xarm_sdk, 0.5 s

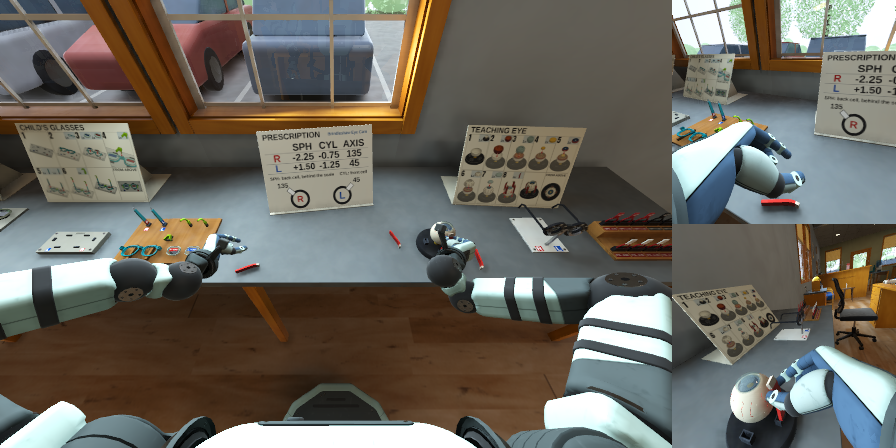R 533 -338 123, 85 -2 -53, -3 -100 -1, 3, tips 12 29 105, 13 51 105, 6 37 54, -8 36 48. L 494 263 149, 51 -52 -69, -71 -70 0, 12, tips 12 -22 104, 13 -57 106, 6 -37 62, -8 -34 55. Base. Head 0 49. Camera 132 1 648, 66 0 -75, 0 -100 0
right.set_servo_cartesian([533.0, -338.3, 122.8, -178.6, -58.1, -2.9])
right.set_gripper_position(28)
right.move_thumb(12.5, 28.8, 104.6)
right.move_index(13.0, 51.1, 105.3)
right.move_middle(5.6, 37.1, 53.8)
right.move_ring(-8.3, 35.7, 48.3)
left.set_servo_cartesian([493.7, 263.1, 149.4, 179.9, -46.7, -45.1])
left.set_gripper_position(123)
left.move_thumb(12.5, -22.4, 104.5)
left.move_index(12.6, -56.8, 105.6)
left.move_middle(5.6, -36.6, 62.2)
left.move_ring(-8.2, -33.5, 55.3)
base.move(0.0, 0.0, 0.0)
head.move(-0.1, 48.7)

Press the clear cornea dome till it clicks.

right.set_servo_cartesian([537.5, -346.8, 108.9, -178.5, -57.7, -3.8])
right.set_gripper_position(0)
right.move_thumb(13.3, 35.9, 102.5)
right.move_index(14.0, 43.8, 103.2)
right.move_middle(5.5, 37.1, 53.6)
right.move_ring(-8.2, 35.8, 48.3)
left.set_servo_cartesian([493.5, 262.8, 149.7, 179.9, -46.7, -45.1])
left.move_thumb(12.5, -22.2, 104.8)
left.move_index(12.4, -57.3, 105.5)
left.move_middle(5.6, -36.7, 62.4)
left.move_ring(-8.2, -33.5, 55.4)
